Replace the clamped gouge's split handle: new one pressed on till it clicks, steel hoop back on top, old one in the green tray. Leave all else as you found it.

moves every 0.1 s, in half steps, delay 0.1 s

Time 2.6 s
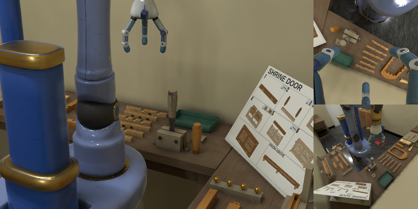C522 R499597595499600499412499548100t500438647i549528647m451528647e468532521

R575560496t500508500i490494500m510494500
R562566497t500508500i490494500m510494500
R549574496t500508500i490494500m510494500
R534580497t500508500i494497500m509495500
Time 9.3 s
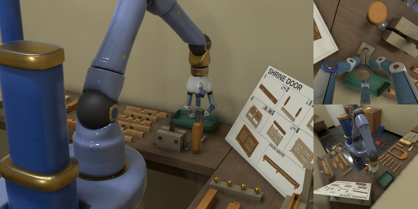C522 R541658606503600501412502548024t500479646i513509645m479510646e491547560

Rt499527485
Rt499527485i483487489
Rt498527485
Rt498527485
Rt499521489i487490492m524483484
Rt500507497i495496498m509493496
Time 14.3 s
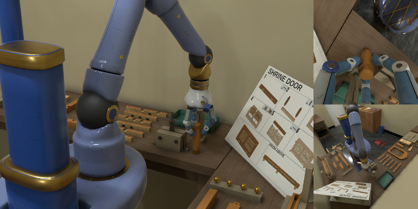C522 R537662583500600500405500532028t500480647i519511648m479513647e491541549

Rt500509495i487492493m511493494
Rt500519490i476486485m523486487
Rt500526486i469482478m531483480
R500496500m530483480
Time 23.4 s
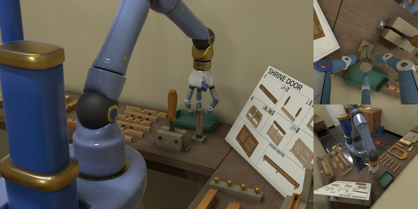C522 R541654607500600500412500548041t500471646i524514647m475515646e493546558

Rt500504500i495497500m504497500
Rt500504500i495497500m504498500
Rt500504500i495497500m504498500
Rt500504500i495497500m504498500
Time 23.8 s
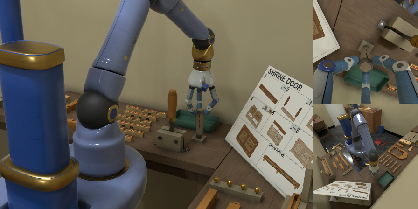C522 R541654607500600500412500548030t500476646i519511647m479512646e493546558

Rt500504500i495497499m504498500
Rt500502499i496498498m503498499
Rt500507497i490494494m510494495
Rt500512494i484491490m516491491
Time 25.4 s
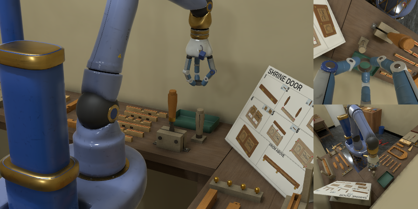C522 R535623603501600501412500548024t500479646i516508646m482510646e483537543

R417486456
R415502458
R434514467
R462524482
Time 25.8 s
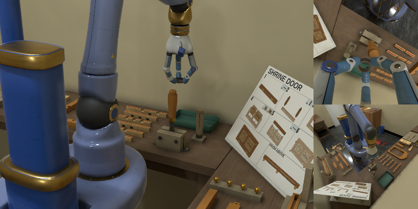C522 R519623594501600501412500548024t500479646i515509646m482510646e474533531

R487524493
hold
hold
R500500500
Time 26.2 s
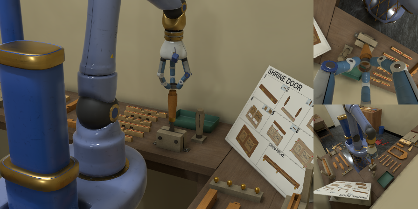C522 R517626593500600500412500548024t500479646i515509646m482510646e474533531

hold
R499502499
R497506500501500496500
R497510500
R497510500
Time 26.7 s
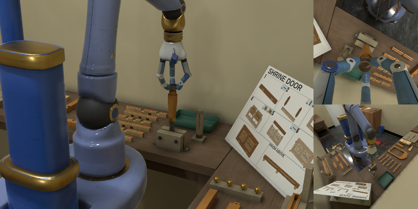C522 R517627593502600501412501548024t500479646i515509646m482510646e473533530

R500512500501500499500
R500512500i485492492m516489491
R500512500
R500512500
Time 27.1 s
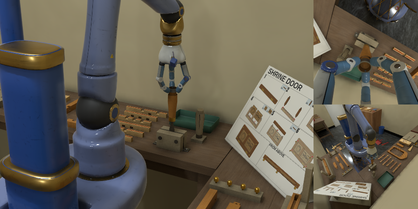C522 R517630593503600501412502548024t500479646i515509646m482510646e474533531

R500510500t500509497i490494496m511492495
R501508499
R500508500t500509496
R500508500m511492494
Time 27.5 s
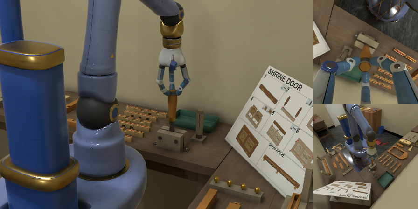C522 R517632593503600501412502548024t500479646i516509647m481510646e474533532

R500506500
R500500500t500511495i487493493m514491492
Rt500512495i486492493m515491492
hold
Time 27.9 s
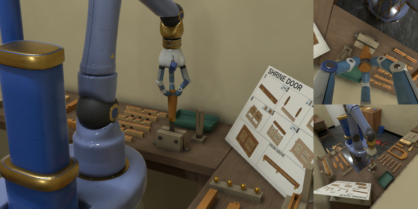C522 R517632593503600501412502548024t500479646i516509646m481510646e474533532

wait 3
Rt500511495i488493494m513491493
Rt500505498i494497497m506496497
Rt500499500i500500501m500501500
Rt500499500i501500500m499501500
Rt500498500i501501500m499501500
Rt500498500i502501499m498501500
Rt500496500i503502500m497501500
Rt500491500i511506500m492505500
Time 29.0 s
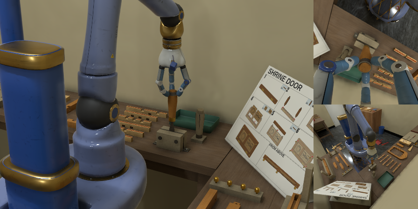C522 R517632593503600501412502548031t500475646i518511646m478512646e474533532

Rm493504500
hold
hold
hold
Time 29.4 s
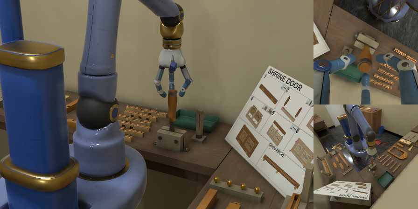C522 R517632593503600501412502548049t500467646i528516647m472516646e474533532

hold
R500490500
R501478499500500503500
R508458503503498506500
R518442507504498510500
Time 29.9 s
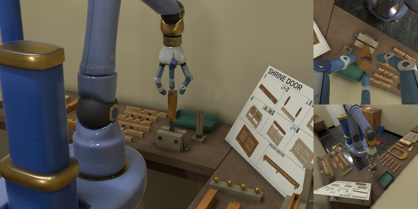C522 R517627594501600502412500547049t500467646i528516647m472516646e474533531

R545450520506498514500
R575476535508498520500
R592508544510498524500
R591528542511498525500
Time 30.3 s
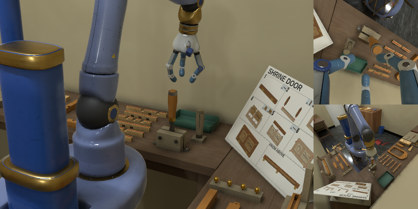C522 R530621600487599507412486546049t500467646i528516647m472516646e483536540

R574550534510498521500
R555572524510498516500
R533584516508498511500
R516588507506500508500
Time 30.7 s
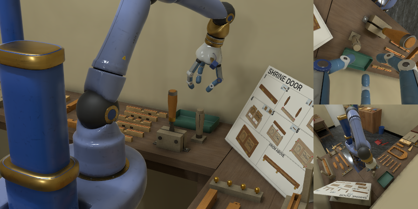C522 R541634606474596512414471543049t500467646i528516647m472516646e497545551

R504582501
R501572499501500501500
R499562499
R500558500
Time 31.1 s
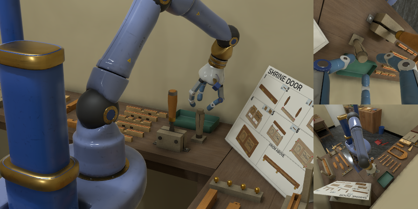C522 R542650606472595513415469542049t500467646i528516647m472516646e503550555

R500548500
R500536500
R499522499
hold
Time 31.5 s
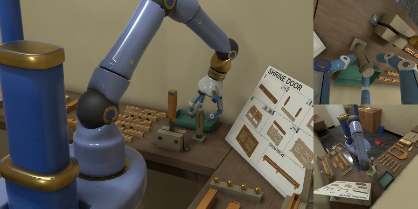C522 R542658606472595514415469542049t500467646i528516647m472516646e506552557

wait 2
R500500500i499500500
Rt500504500i496498500m504498500
hold
Ri496497500m504498500
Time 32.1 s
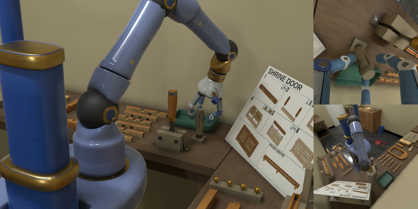C522 R542658606472595514415469542042t500471646i525515647m475515646e506552557

Rt500504500i496497500m504498500
Ri496498500m504498500
Rt500504500i495498500m504498500
Rt500504501i495498500m504498500
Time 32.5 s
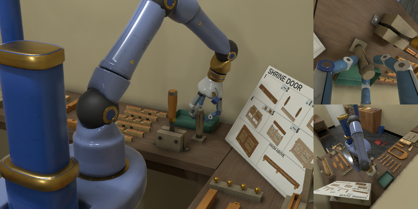C522 R542658606472595514415469542034t500474646i521512647m478513646e506552557

Ri496497500m504498500
Rt500504500i496497500m504498500
Rt500506498i492495497m507495497
Rt500516492i480489488m519489489
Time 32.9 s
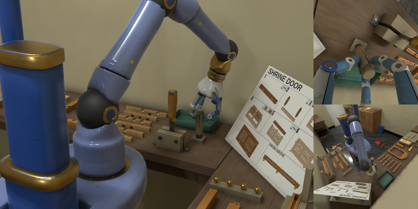C522 R542658606472595514415469542029t500477647i518510647m480512647e506552557

Rt500524487i471483479m529483480
R500492500t500521489i474485483m526485483
R500478500t500516492i479488487m521487487
R499466501500500497500m521487488
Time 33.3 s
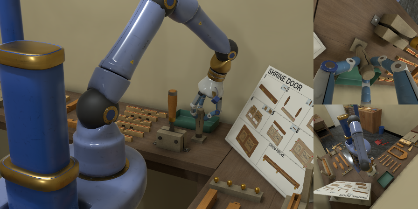C522 R542657606472595513415469542026t500478646i517510646m481511646e505552557

R499458501499500496500
R496458510493500487500t500519491i477488486m523486486
R493460521487500476500t500521489i474486483m526484483
R487470538484500467500t500523487i472484480m529483480
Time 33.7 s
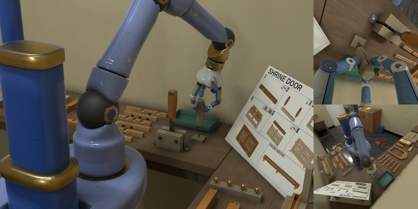C522 R541648608482598509412480543025t500478646i517510646m481511646e498548556

R486484551483500466500t500524487i471484480
R484498561482500465500m529482480
R483504565482500465500t500520490i475487484m525484484e448518558
R482504564482500465500t500518491i477488486m523485486
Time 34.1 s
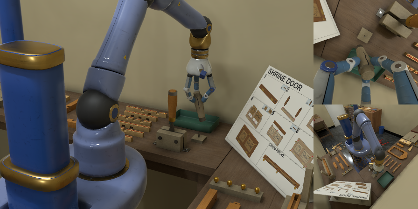C522 R539647619506600497411507544025t500479646i516510646m481511646e488549565

R482504564483500463500t500520490i474486483m526484483
R483506562483500463500t500523488i472484480m529482480
R482508561483500463500
R484514555483500463500
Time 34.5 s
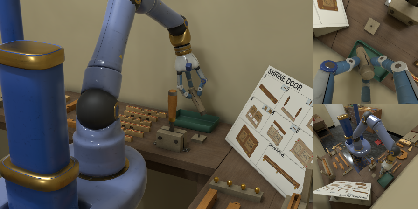C522 R536648632531594484416535542025t500479646i516509646m481511646e478557577

R486522551483500463500
R489532542482500465500
R489542534482500465500
R492554523483500463500
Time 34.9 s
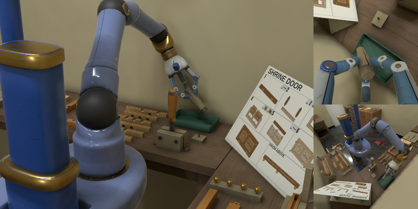C522 R534654641553580473428560536025t500479646i516509646m481511646e469571590

R494562514483500463500
R496556507486500472500
R497542503490500479500i472485481m528482480
R500524500t500517492i479489488m521486487
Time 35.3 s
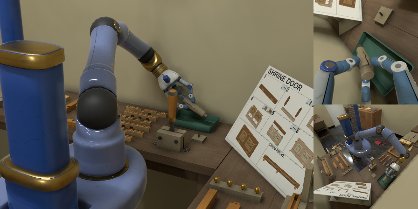C522 R534664642568564465443577529025t500479646i516509646m481511646e462586598

R500510500499498496500t500516493i480490489m521486488
hold
hold
R500500500
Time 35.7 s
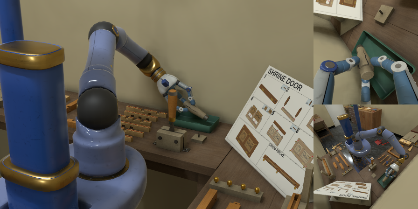C522 R534666642570562465444578528025t500478646i516510646m481510646e462588598

R500504500
R499510501501500501500
R499512501
R497510500500500503500
R497510500500498503500
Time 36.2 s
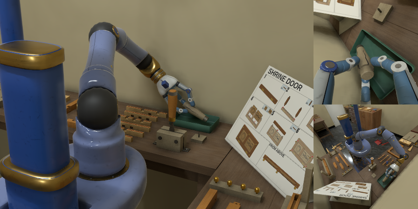C522 R534668643569563466444578528026t500478646i516510646m481510646e462589599

R499510501
R499512501501500501500
R500512500
R500510500
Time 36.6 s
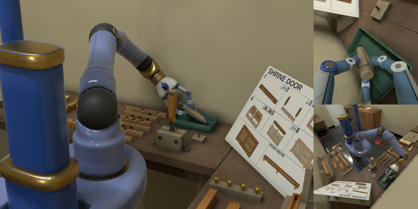C522 R533670643569564466442576529026t500478646i516510646m481510646e462590599

R500510500
R500496500
hold
hold
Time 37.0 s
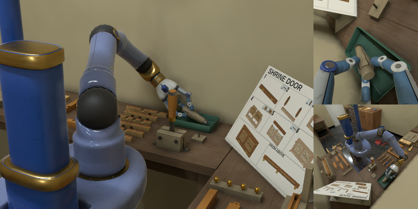C522 R533670643569564466442577528026t500478646i516510646m481511646e462590599

hold
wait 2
Rt500509496i490494495m511493494
Rt500500499i499500500m501500500
Rt500499500i501500500m499500500
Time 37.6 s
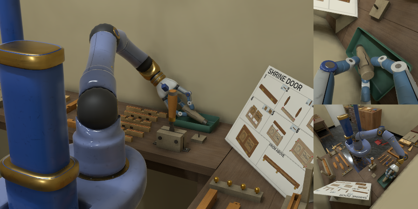C522 R533670643569564466442576529027t500477646i517510646m480511646e462590599

Rt500499500i501501500m499501500
Rt500498500i501501500m499501500
Rt500497500i502501500m498501500
Rt500494500i507504500m495503500
hold
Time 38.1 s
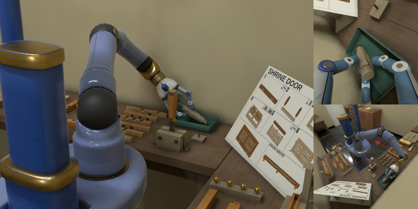C522 R533670643569564466442576529034t500474646i519512647m478513647e462590599

hold
Ri503501500
R500494500
R500482500
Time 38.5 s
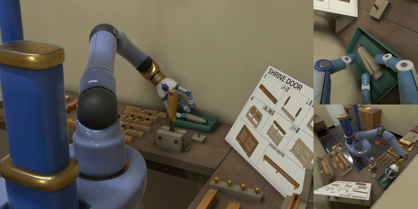C522 R533670643569564466442576529044t500470646i526515646m474515647e462589599

R500466500
R500450497
R500438497503500503500
R501432499504500507500
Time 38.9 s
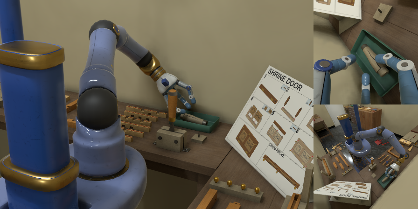C522 R533662643569565467442576529044t500470646i526515647m474515647e462583596

R501420499507500516500
R503406497511500525500
R503394492516500533500
R503392486517502534500
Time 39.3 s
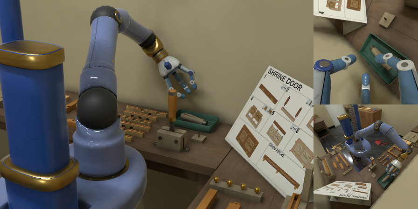C522 R533645643559576472432565533044t500470646i526515647m474515647e468568588

R501398470516502535500
R501406451516500535500
R501418431516500533500
R499434417516500530500
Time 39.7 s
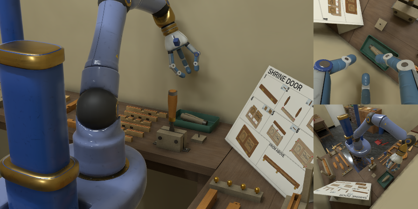C522 R533625635538590482419543540044t500470646i526515647m474515647e475551572

R497446407513500527500
R497452401510502527500
R496456400510502527500
R499456400511500525500
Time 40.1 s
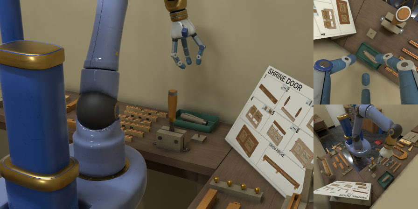C522 R532612614518598492412520543044t500470646i526515647m474515647e477539551

R497458404510500524500
R497462409508500523500
R497472429506502520500
R499480451503502514500
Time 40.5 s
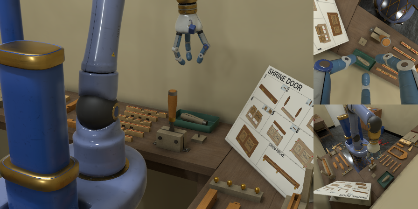C522 R531605597505600499410505544044t500470646i526515647m474515647e475534535

R500490475501500507500
R500496489
hold
hold
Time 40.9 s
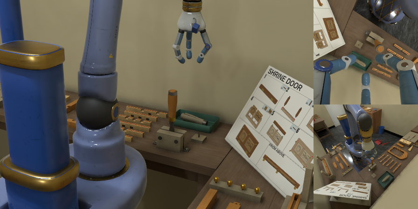C522 R530603593500600501410500544044t500470646i526515647m474515647e475533532

hold
hold
hold
hold
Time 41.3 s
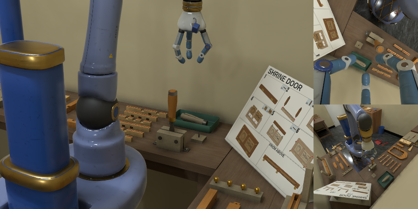C522 R530603593500600500410500544044t500470646i526515647m474515647e475533533

hold
hold
hold
hold
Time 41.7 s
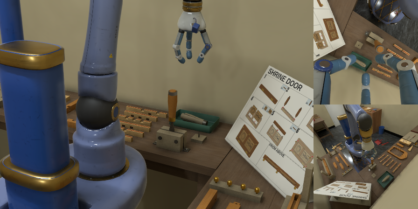C522 R530603593500600500410500544044t500470646i526515647m474515647e475533533

hold
hold
hold
hold
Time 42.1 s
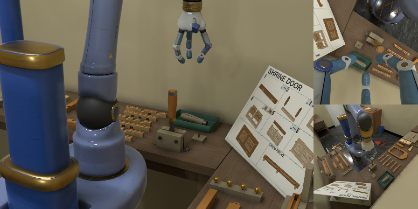C522 R530603593500600500410500544044t500470646i526515647m474515647e475533533

done
